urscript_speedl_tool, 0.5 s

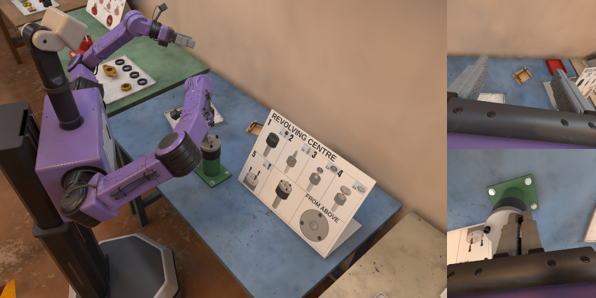R -86 904 957, 0 100 0, -56 0 83, 9. L -138 731 1306, 92 39 5, 20 -35 -91, 94. Base. Camera 1883, -1 71 70, 100 1 0

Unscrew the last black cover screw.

speedl(in_tool([0.000, 0.000, 0.000, 0.00, 0.00, -0.02]), a=5) # right
rq_move(191) # right
speedl(in_tool([0.000, 0.000, 0.000, 0.00, 0.00, 0.00]), a=5) # left
rq_move(0) # left
set_base([0.000, 0.000, 0.000])
